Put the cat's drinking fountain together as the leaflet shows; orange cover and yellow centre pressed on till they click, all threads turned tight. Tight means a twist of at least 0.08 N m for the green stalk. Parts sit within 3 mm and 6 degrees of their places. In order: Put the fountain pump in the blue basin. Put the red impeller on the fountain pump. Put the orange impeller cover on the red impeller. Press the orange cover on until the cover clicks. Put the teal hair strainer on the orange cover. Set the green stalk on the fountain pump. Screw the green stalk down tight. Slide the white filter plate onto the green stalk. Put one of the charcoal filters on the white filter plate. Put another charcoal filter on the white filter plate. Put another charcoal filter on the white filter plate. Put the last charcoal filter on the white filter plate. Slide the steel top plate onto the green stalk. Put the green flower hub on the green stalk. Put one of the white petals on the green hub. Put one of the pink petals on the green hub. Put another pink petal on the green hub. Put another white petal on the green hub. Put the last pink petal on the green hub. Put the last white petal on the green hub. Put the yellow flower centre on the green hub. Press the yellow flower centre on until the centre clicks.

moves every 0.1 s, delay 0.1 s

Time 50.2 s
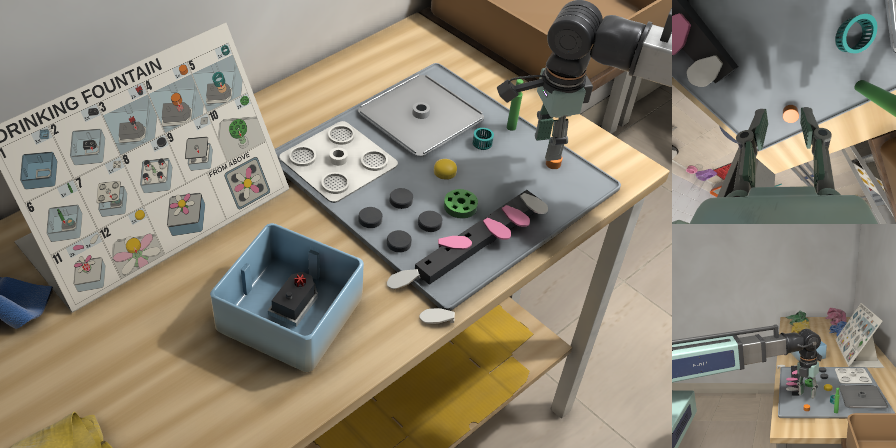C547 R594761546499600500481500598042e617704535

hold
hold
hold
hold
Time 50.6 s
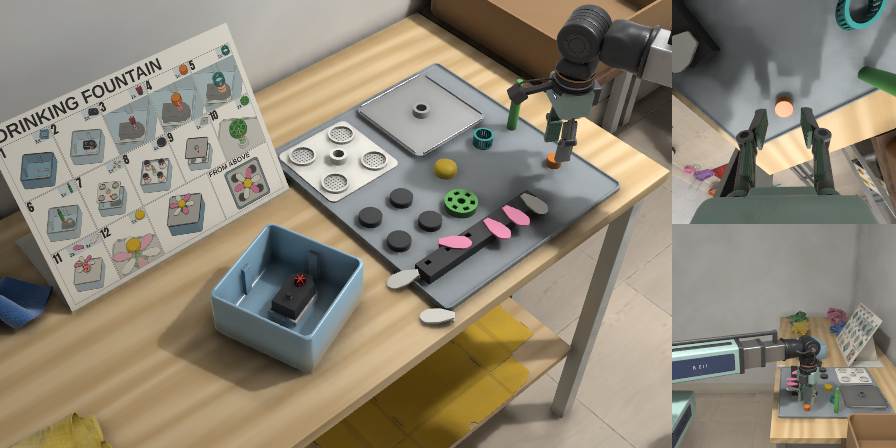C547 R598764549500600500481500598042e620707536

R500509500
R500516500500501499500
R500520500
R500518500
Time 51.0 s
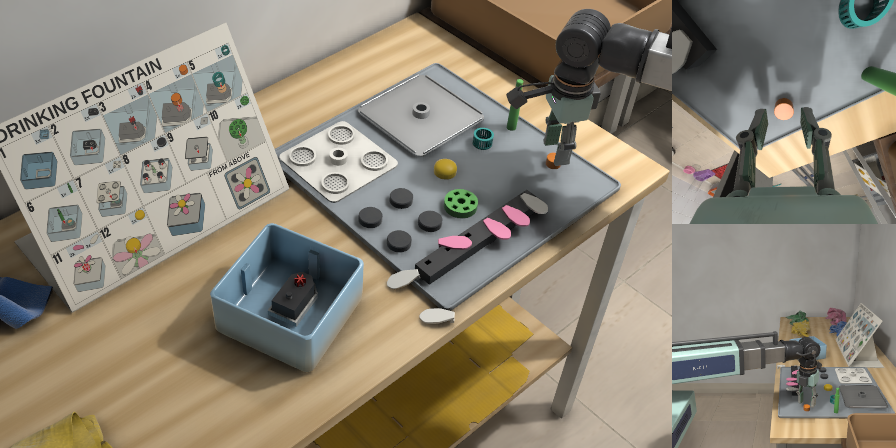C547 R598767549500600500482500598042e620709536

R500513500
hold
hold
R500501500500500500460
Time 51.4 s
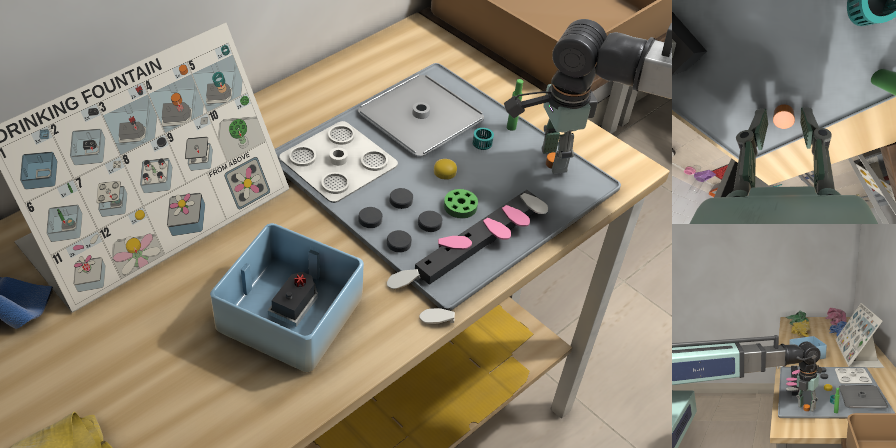C547 R598771549501600500482500598042e619712537

R500500500500500500460
R500500500500500500460
R500500500500500500461
hold
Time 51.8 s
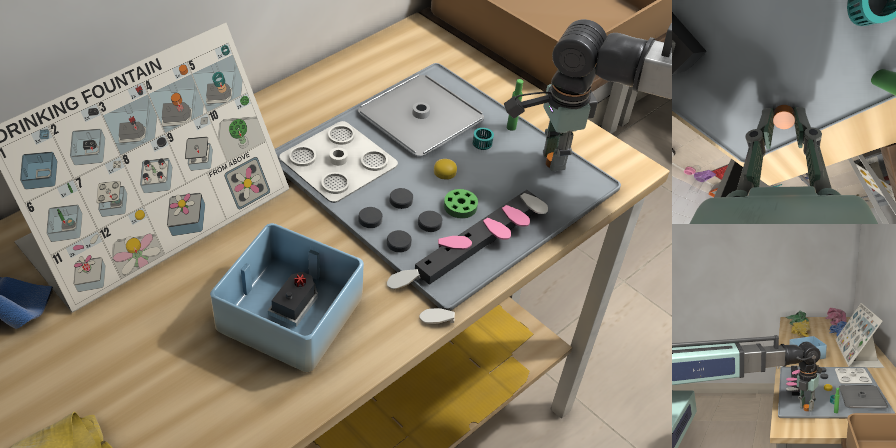C547 R598771549501600500482500598026e619713536

hold
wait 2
R495489496
R487479491500499500500
R472472480
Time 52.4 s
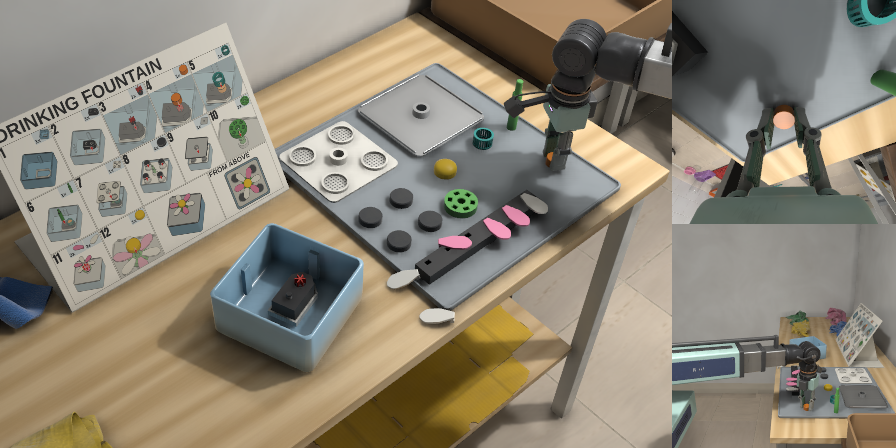C547 R597770548501600500482500598025e619712536

R457472471
R446474463499499500500
R441475460499498500500
R439475458
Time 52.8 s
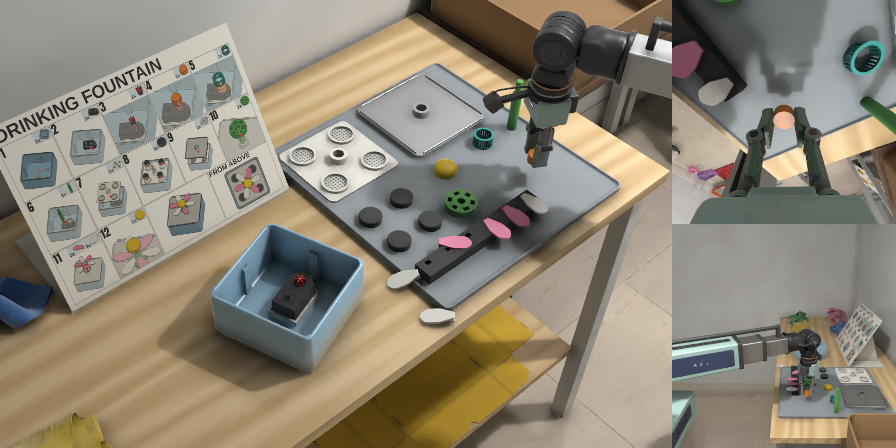C547 R585761540501600500481500598025e610705531

R439475458
R439475458500499501500
R439475458500498501500
R439475458
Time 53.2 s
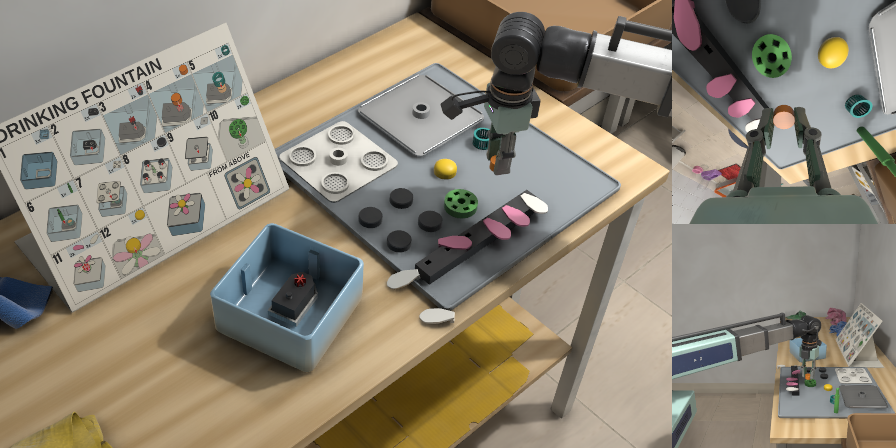C547 R566753527501600500480500598025e592699521

R439476458
R439476458500498500500
R439476458
R439476458
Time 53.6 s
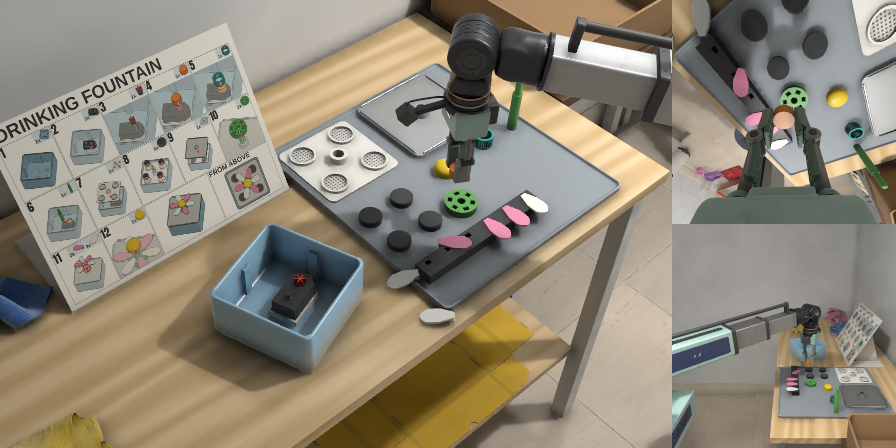C547 R548746514500600500478500597025e574692510

R438476458499499500500
R439475457499498500500
R439475457
R439475458
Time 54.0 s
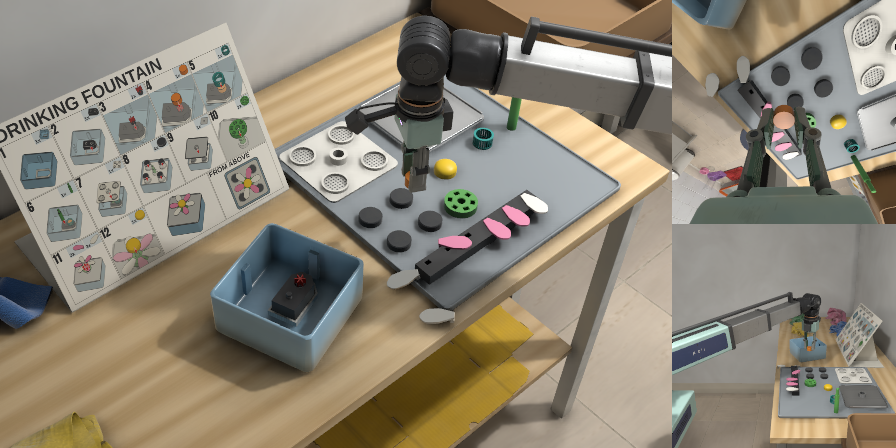C547 R529738501501600500476500597025e556686500

R439476458500498501500
R438477458
R438479457
R437485457500498500500
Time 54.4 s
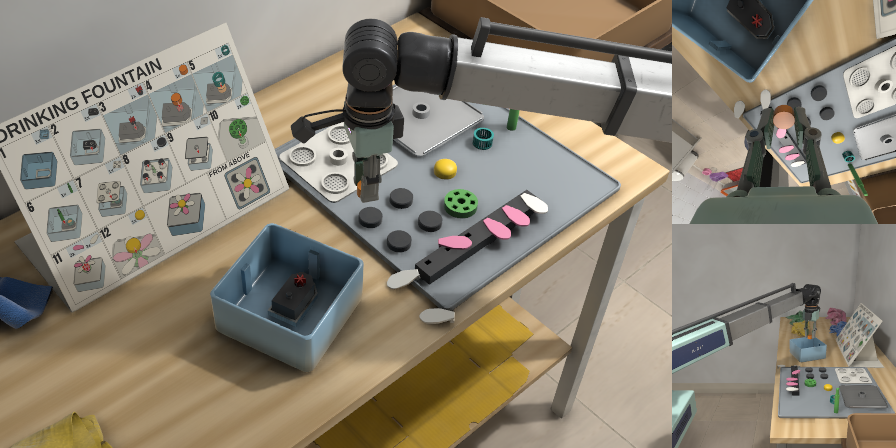C547 R511731488500600500474500597025e537679489

R439495458
R448513465
R461530473
R476545484
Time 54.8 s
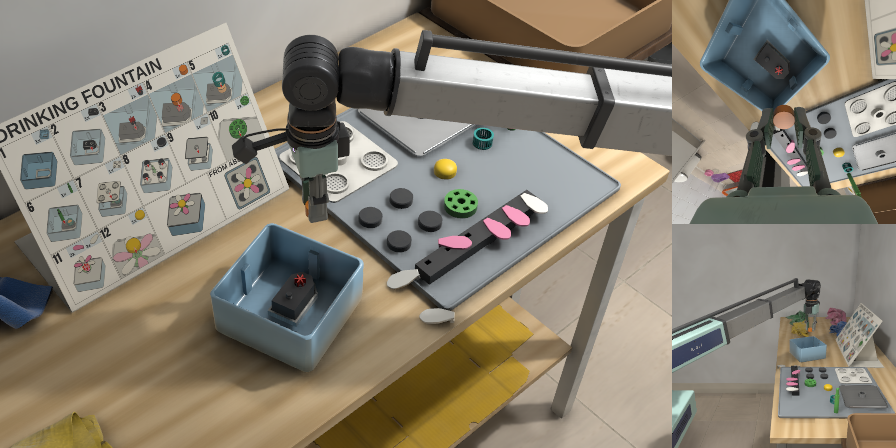C547 R493730476501600500473500596025e519676477

R488553491
R495558496
R499558499
R500550500
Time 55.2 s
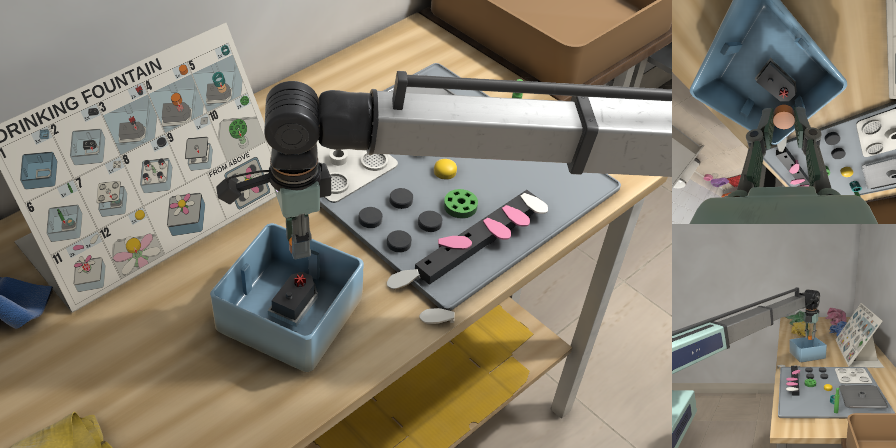C547 R488746473501600500473500596025e513689473

R500539500
R500523500
R500512500
hold
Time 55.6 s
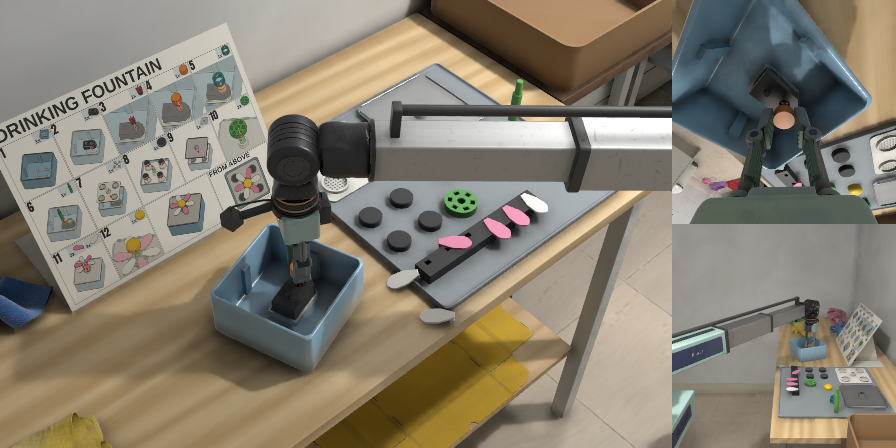C547 R488758473500600500473500596025e513701473

hold
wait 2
R500501500
R501503501500499500500
R501506501
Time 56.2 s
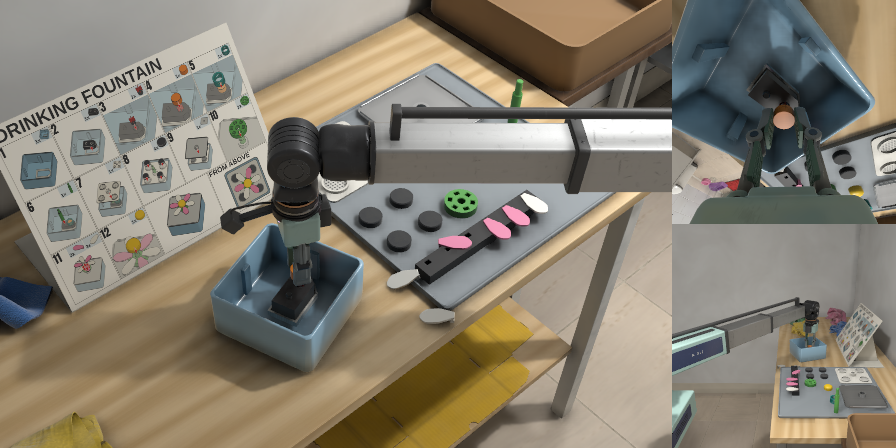C547 R488759473500600500473500596025e513702473

R500507501
R500508500
R500507500
R500507500
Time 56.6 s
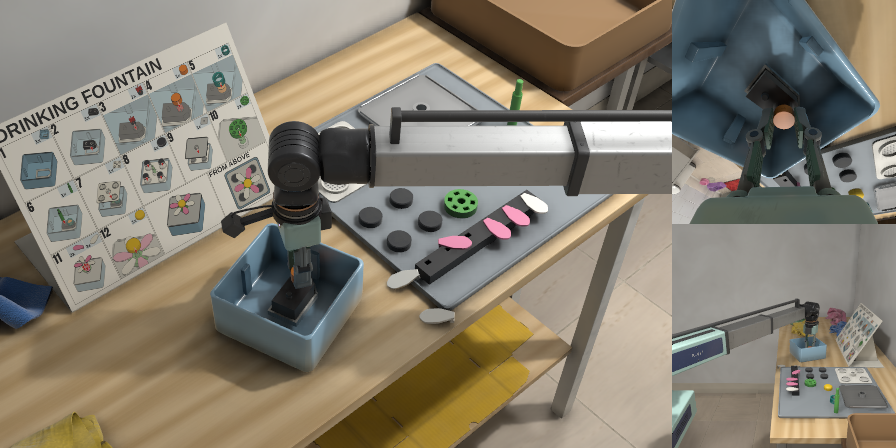C547 R488761473500600500472500596025e513704474

R500507500500500501500
R500507500
R500506500
hold
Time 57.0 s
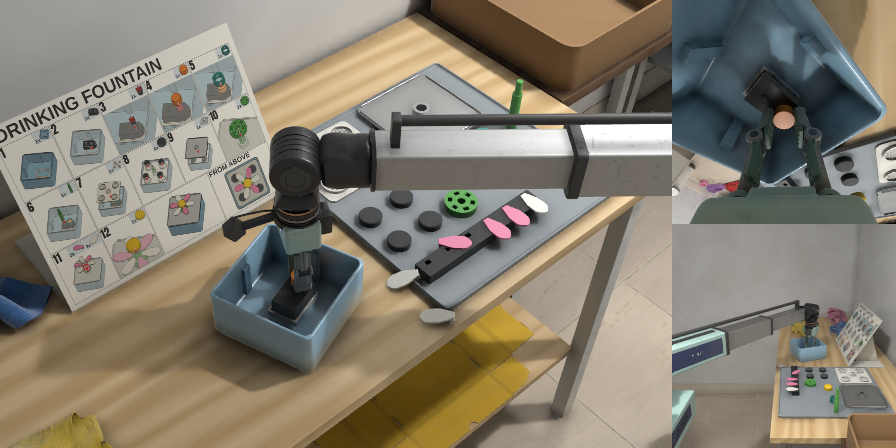C547 R488763473500600500472500596025e514706474

hold
R500502500500500500510
R500502500500500500509
hold
hold
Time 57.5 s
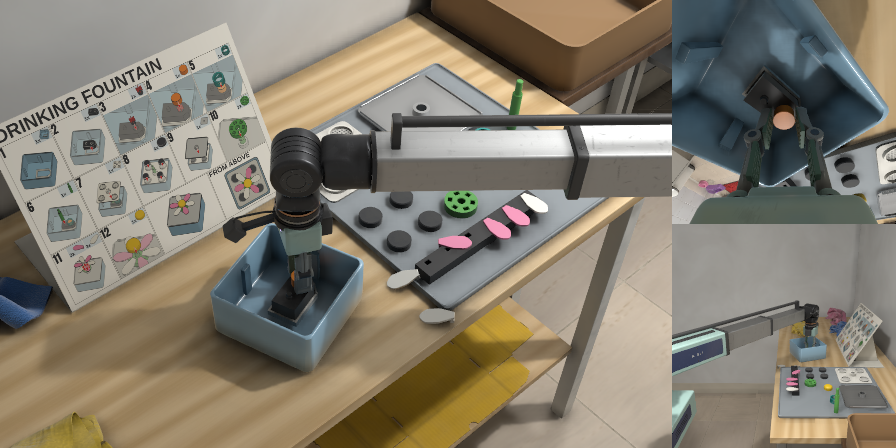C547 R488763473500600500472500596035e514707474

hold
R500496500
R500492500
R500489500
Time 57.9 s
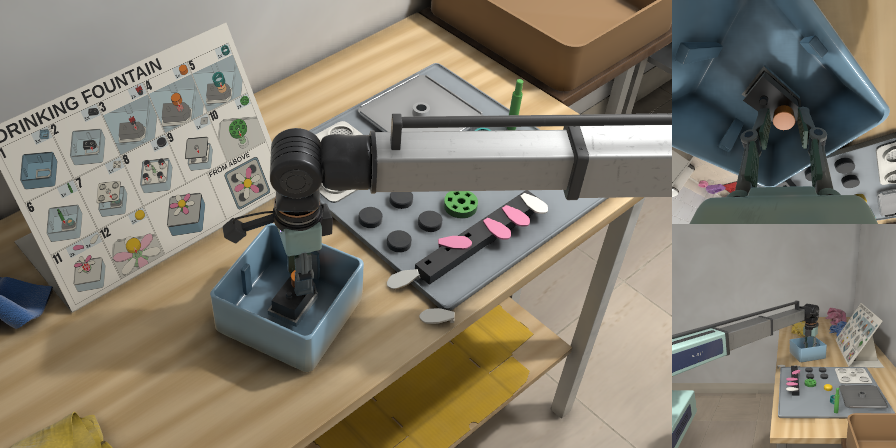C547 R488763473499600500472500596034e514707474

R500490500
hold
R499496500
hold
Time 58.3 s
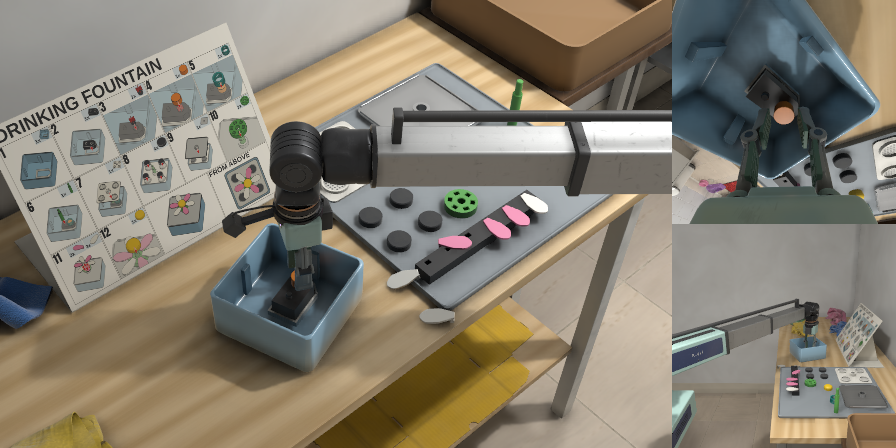C547 R489760473500600500472500596034e514704474

R500499500500500500466
hold
hold
R500500500
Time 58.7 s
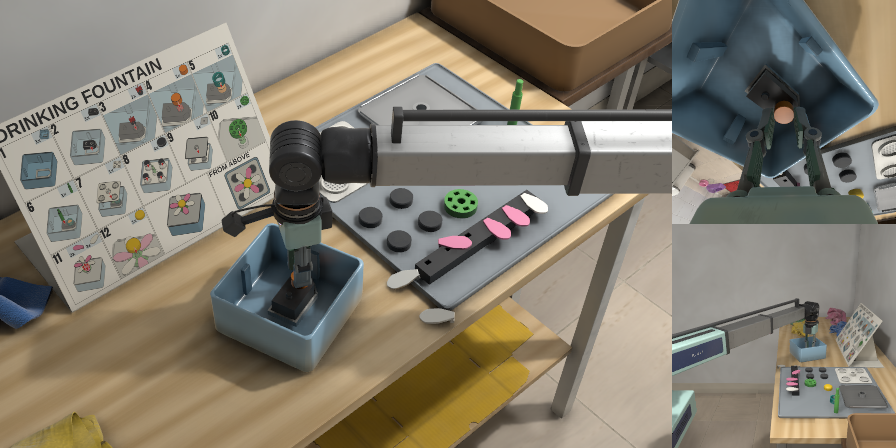C547 R488760473500600500472500596002e514704474

hold
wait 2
R500502500
R500504500
R500505500
